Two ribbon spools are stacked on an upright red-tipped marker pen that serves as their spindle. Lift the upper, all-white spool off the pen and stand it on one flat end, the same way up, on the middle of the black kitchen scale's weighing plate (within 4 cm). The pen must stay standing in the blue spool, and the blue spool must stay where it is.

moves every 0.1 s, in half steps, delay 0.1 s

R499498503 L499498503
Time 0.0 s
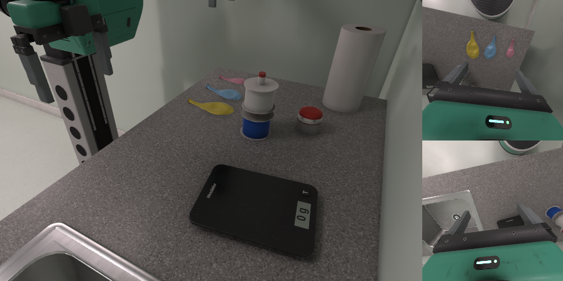C536 R445548357500600500547500588110e353474358 L508534469500600500547500588110e529493558

R498498501495498492500
R496498498489496479500
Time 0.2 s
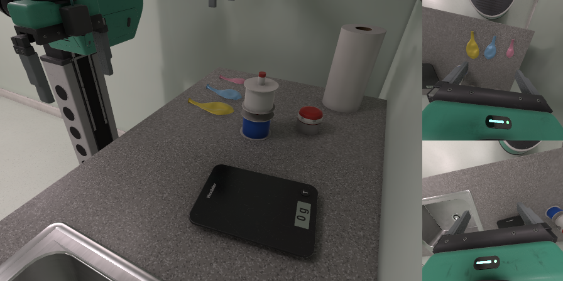C536 R445548357500600500547500588110e354474358 L508534469500600501547499588110e529493558

R492500495487494468500
R488500493484494465500 L495498503
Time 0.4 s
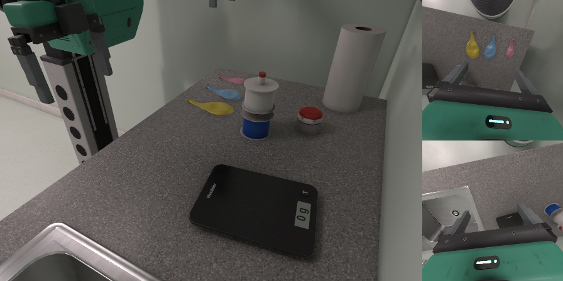C536 R445548357513599494544499590110e345480357 L508534469500600500547500588110e529493558

R486502493484494465500
R484502494484494465500
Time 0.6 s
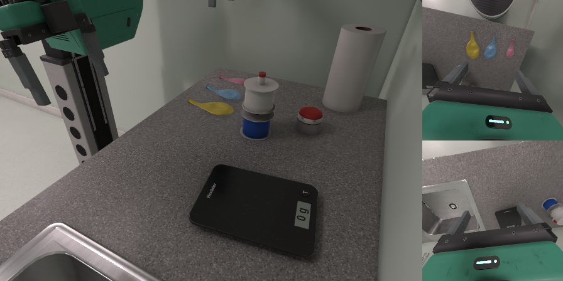C536 R444548356523597490543499590110e341485356 L507534469500600500547500588110e529493558

R488502496485494469500e450686482
R494500499488494477500e491706482
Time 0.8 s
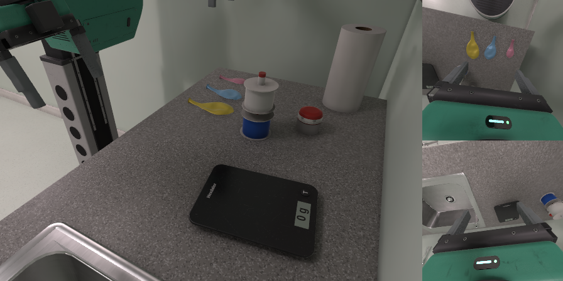C536 R442549355535593486540498592110e332499355 L507534469500600500547500588110e529493558

R496500500490494480500e509696496
R496500500491496479500
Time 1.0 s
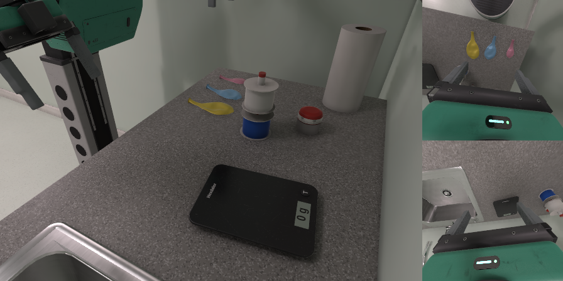C536 R443548355543589483538499593110e330522353 L507534469500600500547499588110e529493558

R493502500489496476500
R498496501485496474500
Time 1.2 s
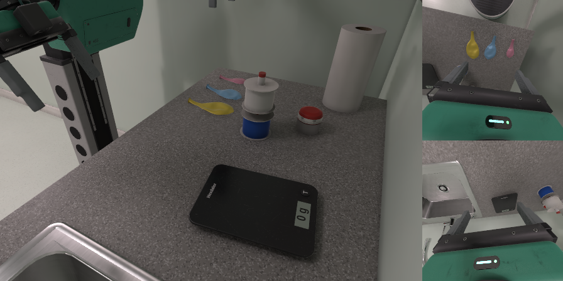C536 R443548355551584481536499593110e332541354 L508535469500600501547500588110e529493558

R510498508e506546513 L498498504
R524500515498500497500e514486489
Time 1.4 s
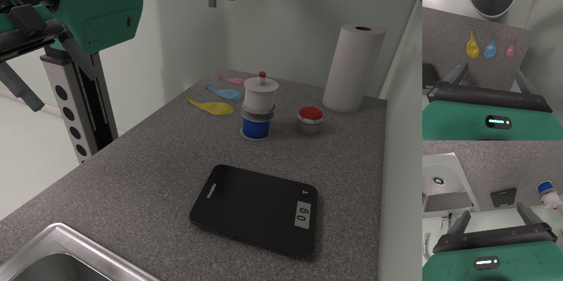C536 R443548355559578478535500594110e333554358 L508534469500600500547500588110e529493558

R537500521500500504500e519442471
R542500525e523424469
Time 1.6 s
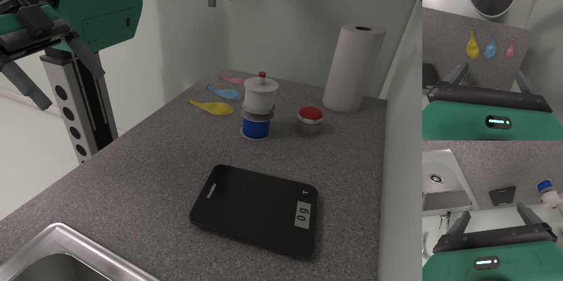C536 R446549357559578478535500594110e334553357 L508534469500600500547499588110e529493558

R540500524502502503500e532442472
R542502528503502505500e570510476
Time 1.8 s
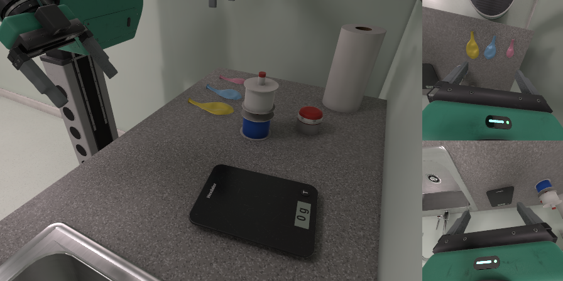C536 R452549359557579478535500594110e338543352 L508535469500600501547499588110e529493558

R552502533503502505500e611556480
R564502540503500505500e630566487
